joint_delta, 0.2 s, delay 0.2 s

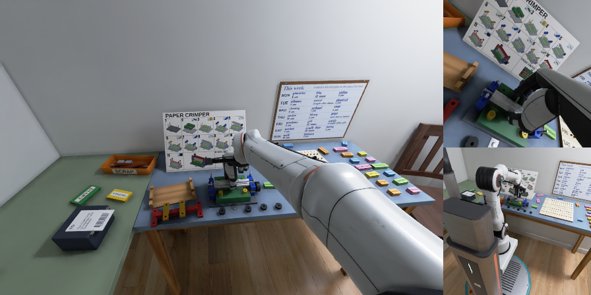R joints -5 -14 124 -15 39 -1, 544 50 70, 0 1 -100, 100 -1 0, 28, tips 21 41 177, 34 90 178, 8 90 178, -14 59 80, -31 59 72. Torso joints 290. Base. Camera 29 147 577, 84 -9 -54, -11 -99 0

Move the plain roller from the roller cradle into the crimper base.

R500496490498517492519t500489500i500512500m500512500r500499505l500498505 B500500500
